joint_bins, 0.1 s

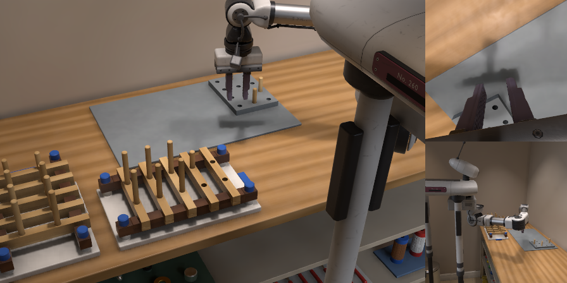R joints 44 94 -83 112 -84 95 -96, 687 94 116, 0 0 -100, 27 96 0, 29. Torso joints 655. Base. Camera -469 652 855, 76 -32 -57, -39 -92 0

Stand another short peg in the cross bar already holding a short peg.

131 127 127 119 126 128 115 67 128 128 128 128
